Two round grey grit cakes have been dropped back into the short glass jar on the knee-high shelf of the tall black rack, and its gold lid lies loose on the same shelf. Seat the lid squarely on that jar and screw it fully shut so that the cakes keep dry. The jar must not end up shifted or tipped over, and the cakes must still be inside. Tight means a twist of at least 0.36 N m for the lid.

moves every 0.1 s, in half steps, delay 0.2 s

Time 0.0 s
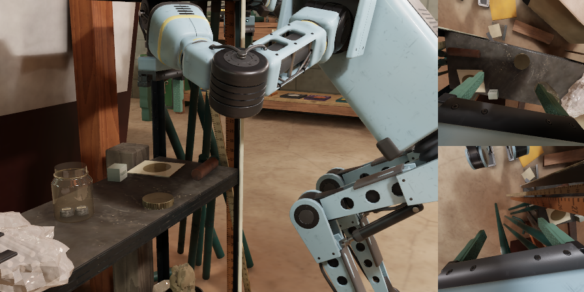C515 R516534610501600500452501412110e551490679 L470555515500600500452500412110e509529455

hold
L499512497500508500500e506494494
L494528492500522500500e512484487
L492544487499536497500e514472481
L490554484499546497500e512462483
L490558484497550497500e507458485
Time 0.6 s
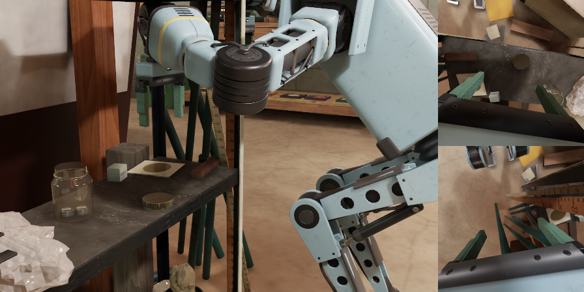C515 R517534610501600500452501412110e551490679 L469560513500600500439500420110e511525453

L490554484497552497500e502472492
L492550485495552496500
L494548486493552496500
L495542488490552497500
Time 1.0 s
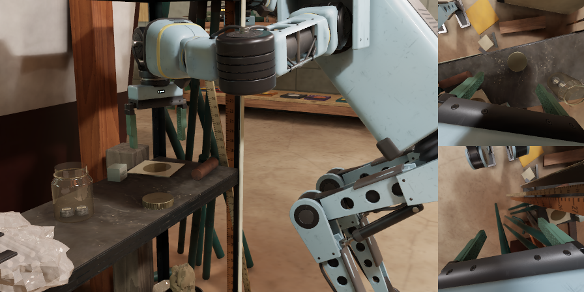C515 R517534610501600500452501412110e551490679 L467571510502600497416500445110e512520451

L497538489490550497500
L497532489488550498500
L499530489485550500500
L501526490484550499500
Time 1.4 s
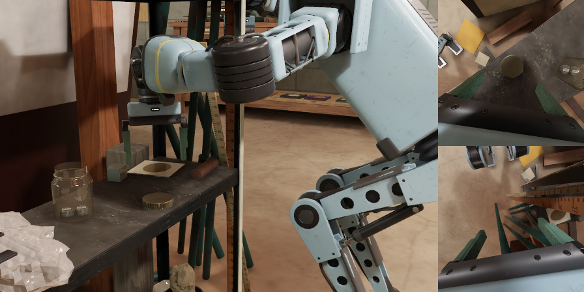C515 R516534610501600500452501412110e551490679 L466580507502599489402500481110e511523452

L501522490483550501500
L500518492482548503500
L502512492482548505500
L504510495481548507500
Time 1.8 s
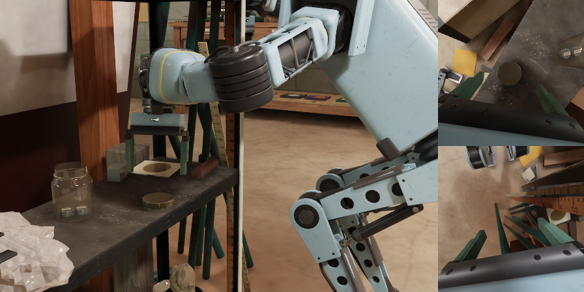C515 R516534610501600500452501412110e551490679 L466586505495597476402500519110e511527454

L504506495482546511500
L503502497481546513500
L505500497481546513500
L506496500483546516500
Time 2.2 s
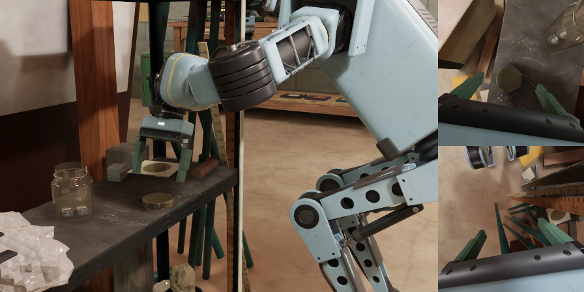C515 R516534610501600500452501412110e551490679 L466587504479592467415499553110e511526453

L506492502482544517500
L505490504484538518500
L505492504489532515500
L503494503493522510500
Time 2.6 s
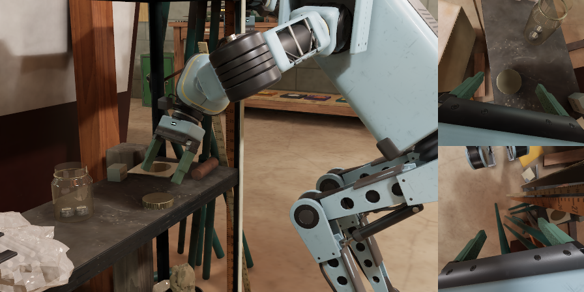C515 R517534610501600500452501412110e551490679 L468586504457583466438500578110e512522451

L502496501496510505500
L500500500499504502500
hold
L500500500
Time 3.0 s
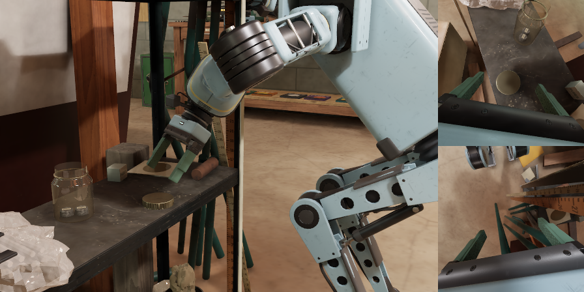C515 R516534610501600500452501412110e551490679 L468585504446578468449500586110e512518450

hold
L500500500500500500489
L497514497
L490538493
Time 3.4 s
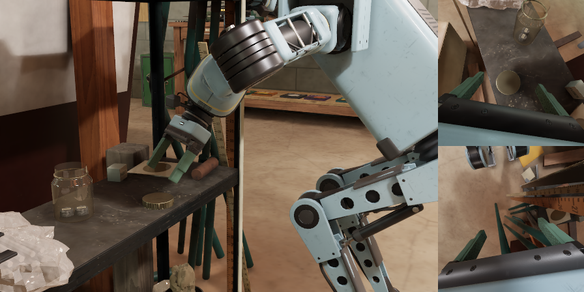C515 R516534610501600500452501412110e551490679 L468585504446578469450500586110e512517450

L486552491
L488552492
L494546494
L497540497
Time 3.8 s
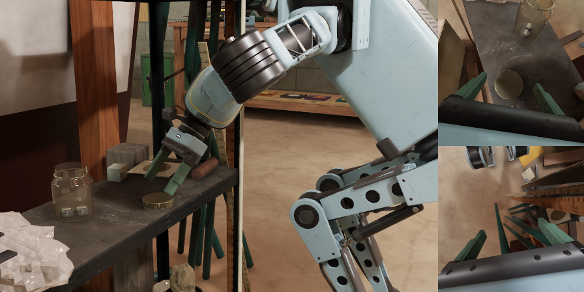C515 R516534610501600500452501412110e551490679 L466593503446578469450500586099e513522451

L498526499
L499512502
hold
hold
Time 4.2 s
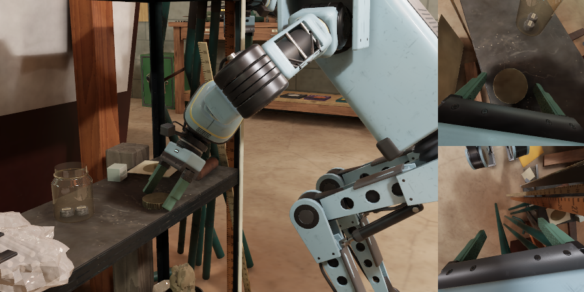C515 R516534610501600500452501412110e551490679 L465601502446578469450500587099e514528451

L500498500500498500460
L500498500500500500460
L500500500500500500460
L500500500500500500460
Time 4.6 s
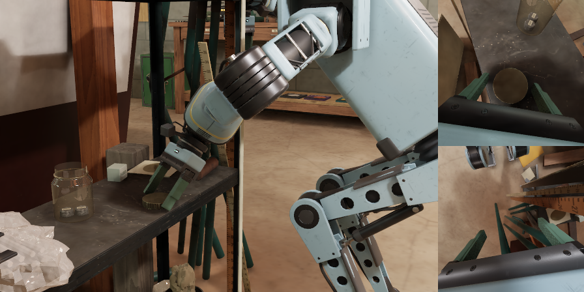C515 R516534610501600500452501412110e551490679 L465601502446578468449500586084e515528451

L500500500500500500490
L500500500500500500490
L500500500500500500490
hold
